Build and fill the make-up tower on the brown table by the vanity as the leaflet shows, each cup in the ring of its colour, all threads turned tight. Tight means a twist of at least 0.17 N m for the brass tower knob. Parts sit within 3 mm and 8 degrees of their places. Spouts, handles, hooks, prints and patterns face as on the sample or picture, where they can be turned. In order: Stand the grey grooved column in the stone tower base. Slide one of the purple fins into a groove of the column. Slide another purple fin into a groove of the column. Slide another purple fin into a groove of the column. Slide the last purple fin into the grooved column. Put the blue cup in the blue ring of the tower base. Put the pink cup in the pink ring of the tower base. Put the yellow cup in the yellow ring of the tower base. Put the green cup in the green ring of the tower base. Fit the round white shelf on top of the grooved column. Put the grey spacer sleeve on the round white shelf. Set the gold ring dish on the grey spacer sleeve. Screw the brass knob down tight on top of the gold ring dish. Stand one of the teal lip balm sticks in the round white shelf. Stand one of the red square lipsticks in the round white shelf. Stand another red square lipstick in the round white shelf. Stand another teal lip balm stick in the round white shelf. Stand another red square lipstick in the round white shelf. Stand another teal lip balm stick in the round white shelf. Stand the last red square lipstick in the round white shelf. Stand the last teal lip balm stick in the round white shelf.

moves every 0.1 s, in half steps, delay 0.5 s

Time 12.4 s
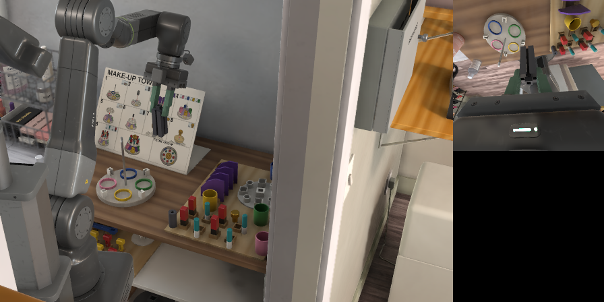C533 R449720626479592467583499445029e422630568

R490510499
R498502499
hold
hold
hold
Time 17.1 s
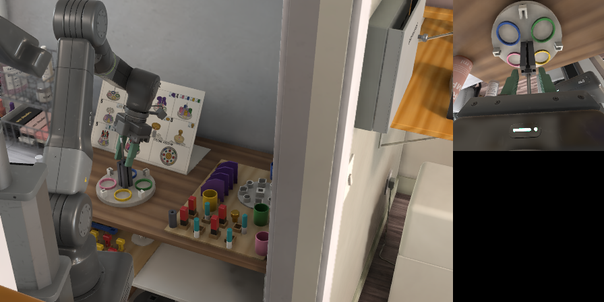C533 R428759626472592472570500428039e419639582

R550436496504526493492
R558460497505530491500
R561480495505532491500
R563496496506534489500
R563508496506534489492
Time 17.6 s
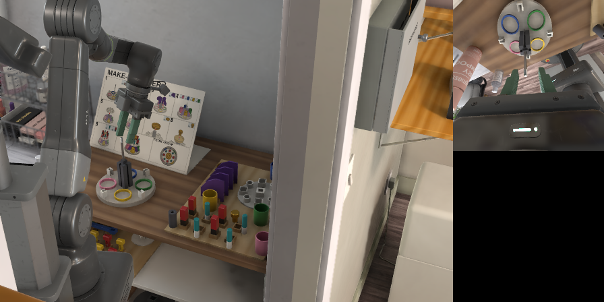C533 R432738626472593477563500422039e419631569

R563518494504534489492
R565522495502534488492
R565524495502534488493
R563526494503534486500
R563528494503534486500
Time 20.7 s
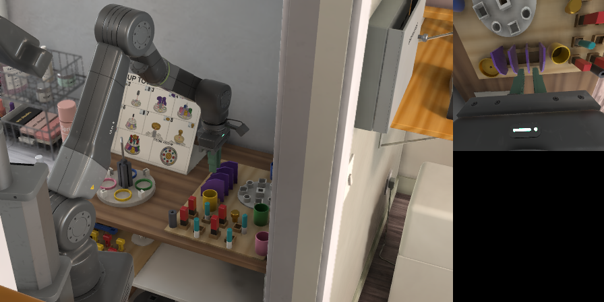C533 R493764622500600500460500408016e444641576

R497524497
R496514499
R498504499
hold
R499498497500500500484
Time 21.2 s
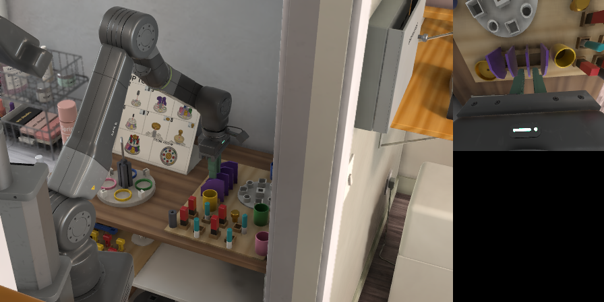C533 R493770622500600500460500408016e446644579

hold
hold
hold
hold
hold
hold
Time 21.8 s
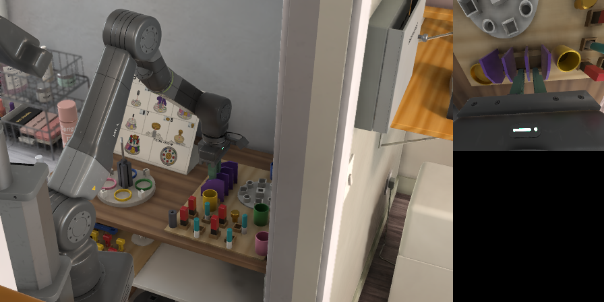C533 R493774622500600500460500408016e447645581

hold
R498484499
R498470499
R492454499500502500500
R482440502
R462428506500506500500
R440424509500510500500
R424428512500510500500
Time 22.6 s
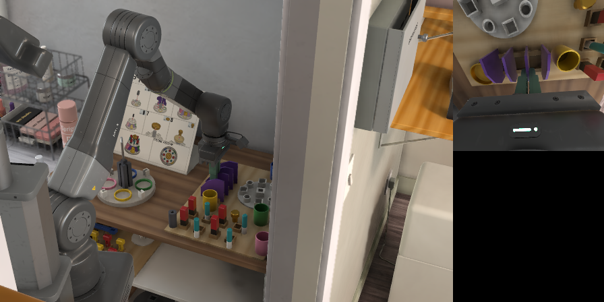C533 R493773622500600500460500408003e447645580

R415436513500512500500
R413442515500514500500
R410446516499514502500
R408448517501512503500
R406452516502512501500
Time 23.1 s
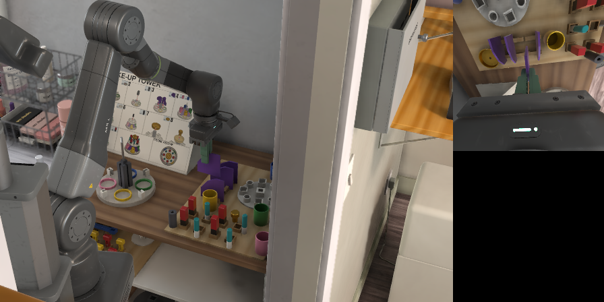C533 R483754624500600500455500411003e434634570

R406454514500514500500
R406456516500514500500
R403462518499514502500
R401468517499516502500
R406480516500514500500
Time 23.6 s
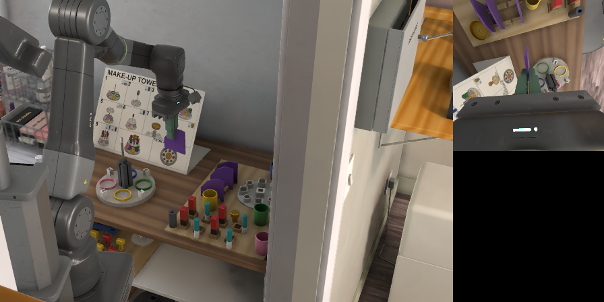C533 R461740628500600500445500417003e422628562

R413496515502512501500
R437524510501510503500
R462550506499506502500
R484570503
R496576499
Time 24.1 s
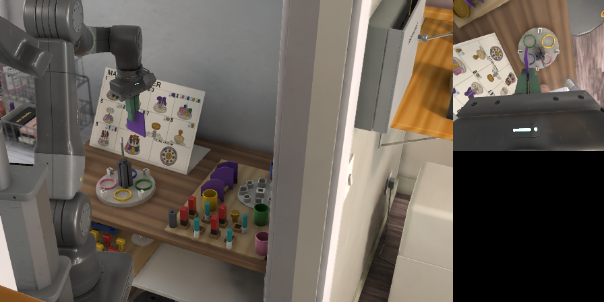C533 R434729633500600500434500425003e412625555

R501560498
R501540498
R501518498
R501504498
hold
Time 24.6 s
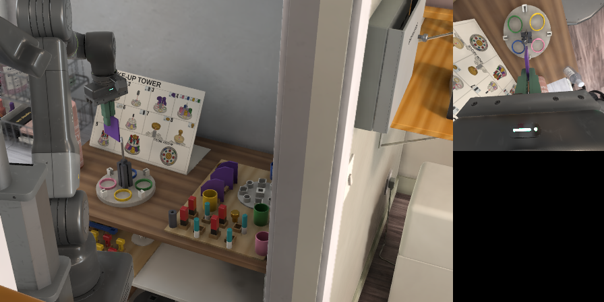C533 R419738636500600500428500430003e407627561

hold
hold
hold
hold
hold
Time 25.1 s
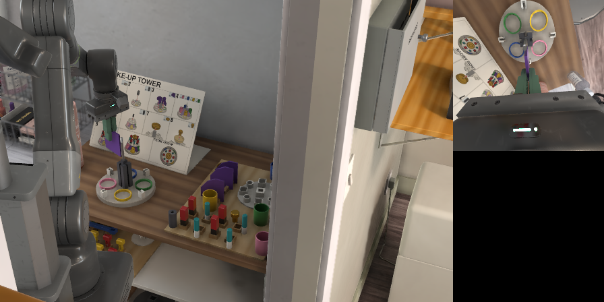C533 R419748636500600500428500430003e407629567

R501508498
R501518498501502498500
R500518500
R498514499
R501518498
R501526496
R502540494
R503550497
R503548499
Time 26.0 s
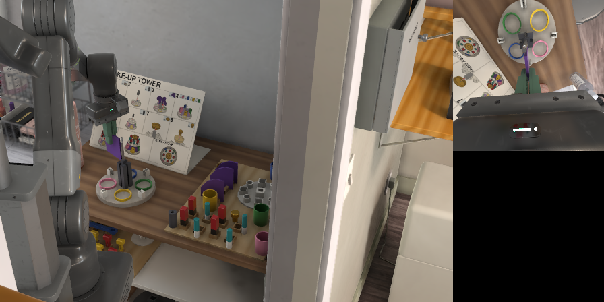C533 R419751636501600500428501431003e406630569

R501540498
R499528496
R499516497
R501516498
R501520498
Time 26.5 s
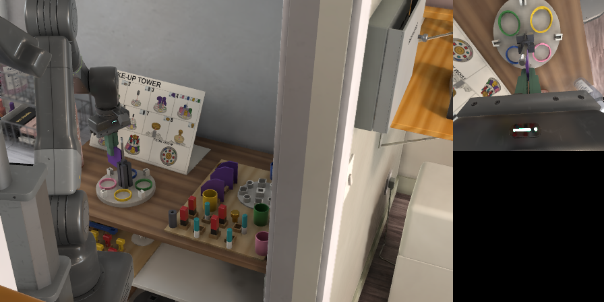C533 R419762636501600500428501431003e406633575

R501518498
R500512500
hold
hold
R501500498
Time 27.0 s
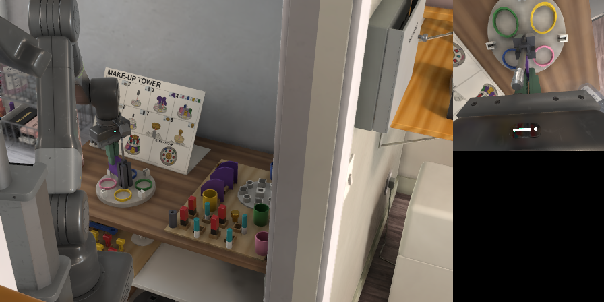C533 R419770636501600500428501431003e406637581

hold
R499500497500500500510
hold
hold
hold
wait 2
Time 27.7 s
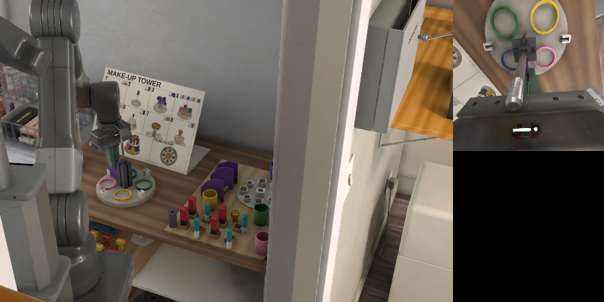C533 R419772636501600500428501431003e406638583

hold
R501486498
R501472498
R501464498
R500460500
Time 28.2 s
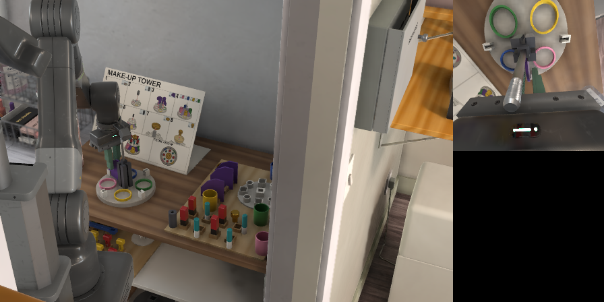C533 R419772636501600500428501431013e405638583

R501452498
R503442499
R508424496
R516408497500498500500
R534406495500494500500
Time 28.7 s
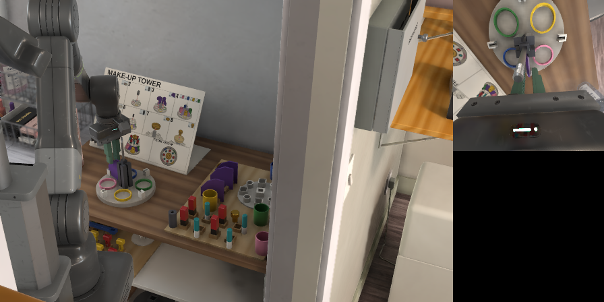C533 R419765636501600500428501431013e406635578

R553416495499492502503
R574436494499490502500
R589456492500488500500
R598478491501486498500
R603496491500484500500
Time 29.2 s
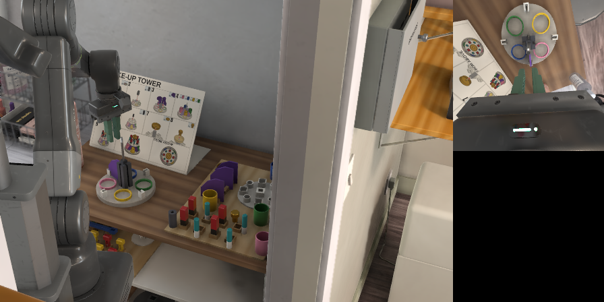C533 R423743635501600501429501429013e408628563

R603512489500484500500
R601522490501486498500
R599526489499486497500
R598530491498486499500
R596538491500486500500
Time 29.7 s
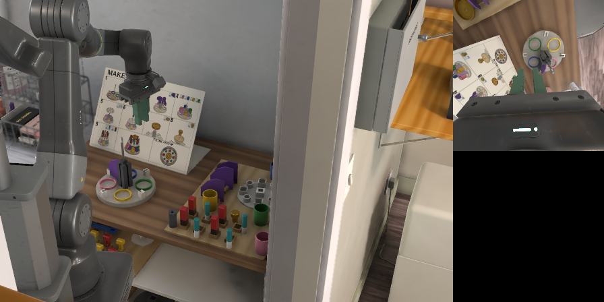C533 R448733634499600501439500421016e417627560

R594544492501486498500
R587552492501488498500
R579560491501488498500
R560568493501490498500
R540568495500494500500
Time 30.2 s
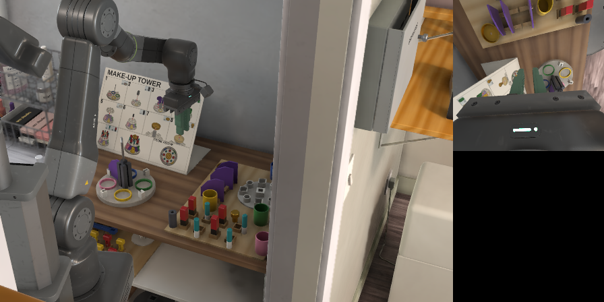C533 R473740632499600500449500414016e427631567

R520554496
R508536496
R501516498
R498504499
hold
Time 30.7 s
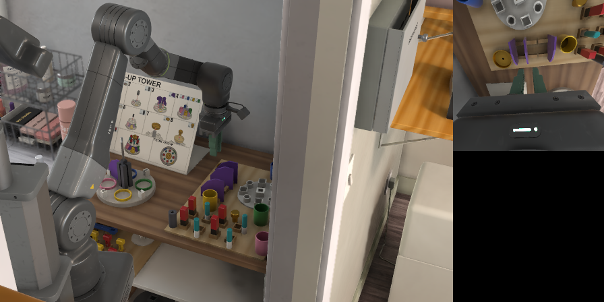C533 R495759630499600500459500409016e444642578

hold
hold
hold
R496498499
hold
hold
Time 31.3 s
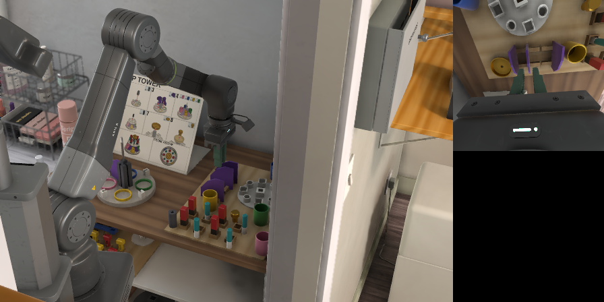C533 R497764630499600500459500409016e447645581

hold
R499508497501498498500
R497520497
R496528499
R498530499
R499528497
R499522497
R499512497
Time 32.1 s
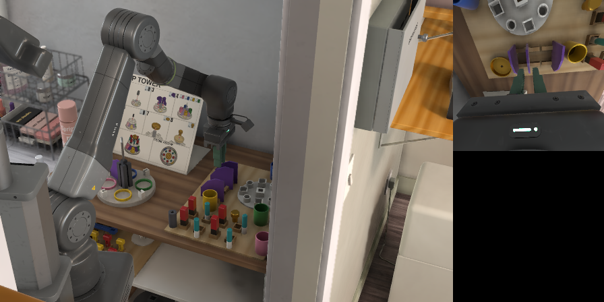C533 R496765630500600500460500408016e446645581

hold
hold
R498498499500500500484
hold
hold
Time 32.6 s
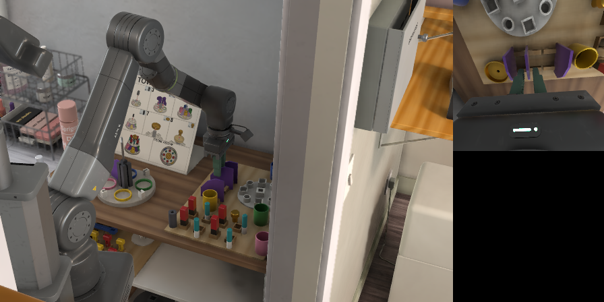C533 R496773630500600500460500408016e448648584

hold
hold
hold
hold
hold
R498486499
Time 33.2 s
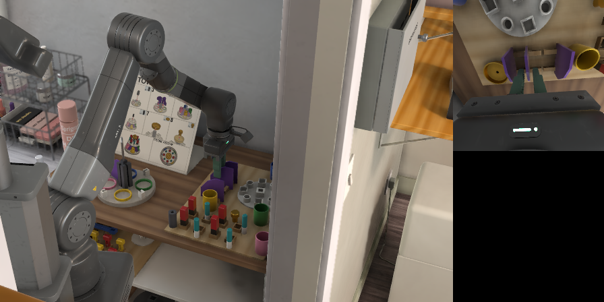C533 R496774629500600500460500408003e449649585

R496470499
R491452497500498500500
R482440496500492500500
R458430492500482500500
R436426489500474500500
R422430486500468500500
R419438485500464500500
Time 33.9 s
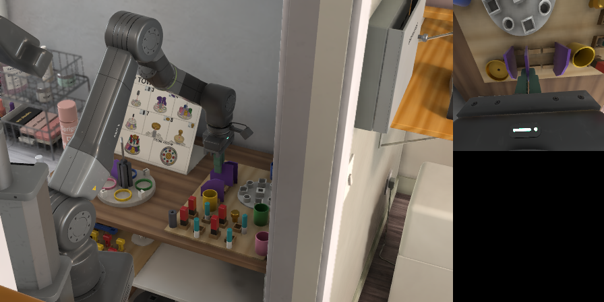C533 R496769629500600500460500408003e448647583

R416446486500464500500
R414452485499464502500
R414454485499464502500
R416456486500464500500
R416458486500462500500
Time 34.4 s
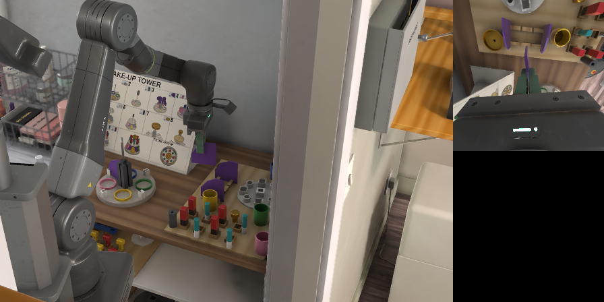C533 R481751627500600500482500402003e436636572

R416460486499462502500
R416462486499464502500
R416464486500464500500
R417468484500464500500
R417474484500464500500
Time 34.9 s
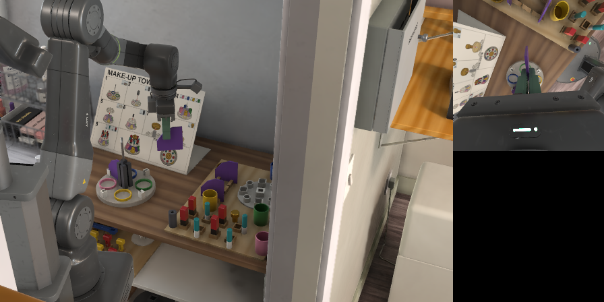C533 R457738623501600500517500402003e421627558

R420486487499466502500
R426502487499468502500
R446528492500476500500
R464554494500484500500
R484574497
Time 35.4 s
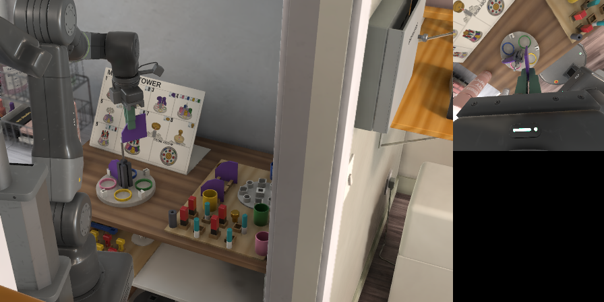C533 R434728620501600501551500414003e412622545

R496580499
R500562500
R501540498
R501518498
hold
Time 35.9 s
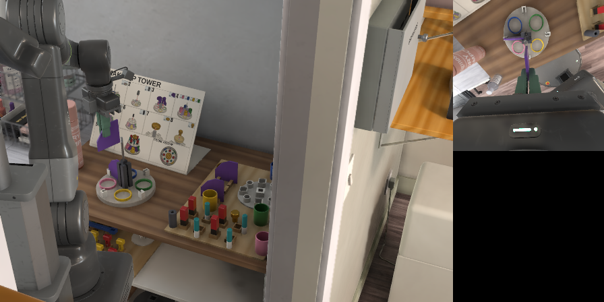C533 R418736617501600500569500428003e408622542

hold
hold
hold
R503500499
hold
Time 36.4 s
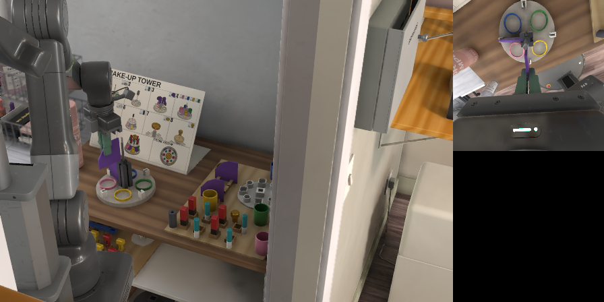C533 R418748617501600500569500428003e407624553

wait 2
R499508497
R499518497
R498518499
R500514500
R500518500
R502526501
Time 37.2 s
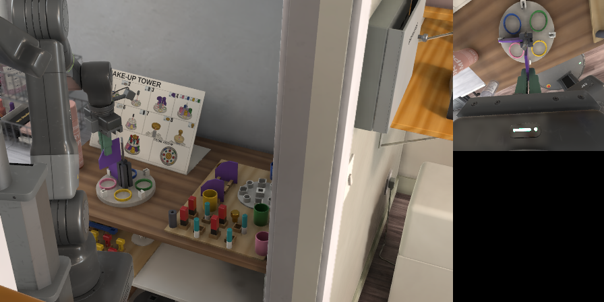C533 R419749617501600500569500428003e407624553

R502540501
R502550501
R502548501
R501540498
R501528498
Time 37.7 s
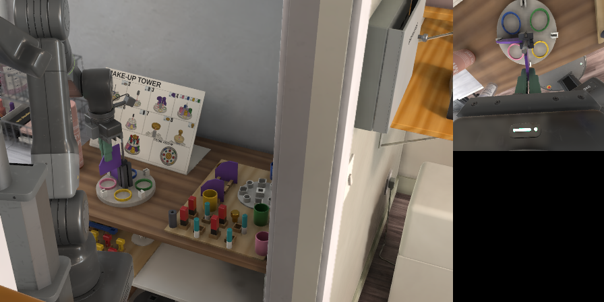C533 R418754617501600500569500428003e407625557

R501516498
R499516497
R499520497
R501518498
R501512498
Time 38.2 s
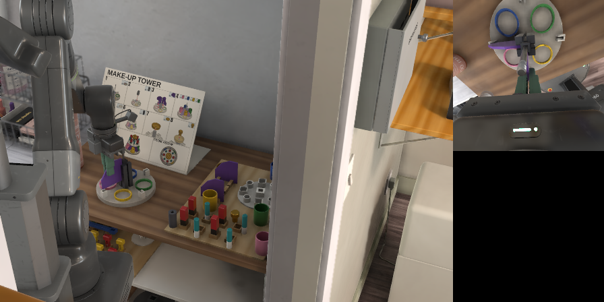C533 R419767618501600500569500428003e406630569

R498506499
hold
R501500498
hold
R501500498500500500510
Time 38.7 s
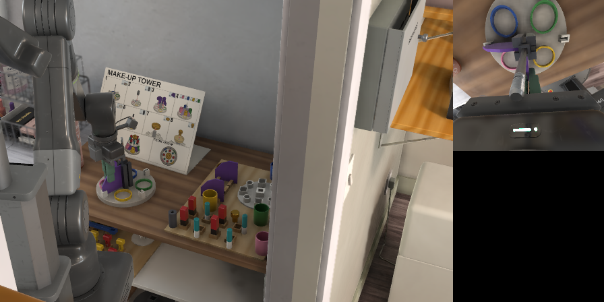C533 R419771617500600500569500428003e406632573

hold
hold
hold
hold
hold
hold
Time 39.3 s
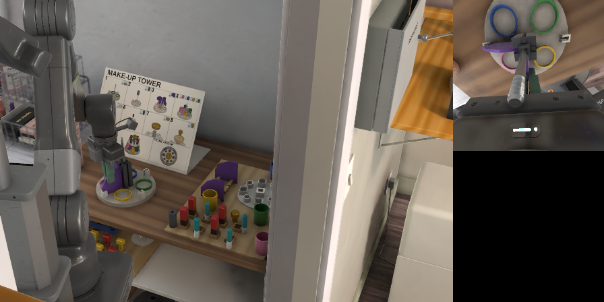C533 R419772617500600500569500428003e405633573

hold
R500486500
R500474500
R501466498
R501460498
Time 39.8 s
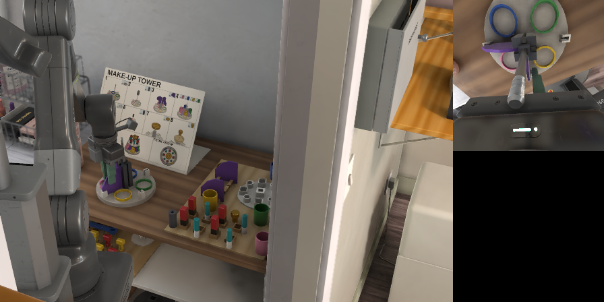C533 R419772617500600500569500428013e405633573

R501452498
R501444498
R504426499500502500500
R512410502500504500500
R526404505500510500500
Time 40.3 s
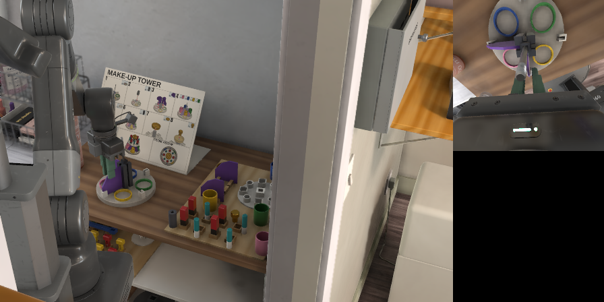C533 R419766618500600500569500428013e406630569

R539410509500518500503
R559432514500526500500
R575458517500530500500
R582486520500534500500
R584508520500536500500
